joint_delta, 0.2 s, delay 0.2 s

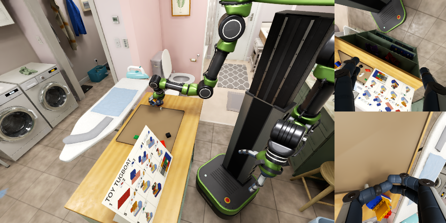R joints 45 7 95 -12 -111 -16, 398 -577 131, 32 -36 -88, 79 -40 46, 0, tips 0 -5 128, 12 4 130, -12 5 130. L joints 6 -16 142 -9 -101 -128, 360 211 265, 4 -40 -92, 56 77 -31, 126, tips 0 75 145, 12 -74 147, -12 -74 147. Torso joints 802. Base. Camera 787 325 880, -37 -66 -65, -84 54 -6

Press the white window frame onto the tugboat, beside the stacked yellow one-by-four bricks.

R509562411249545073500t500501500i500499500m500500499 B500500500
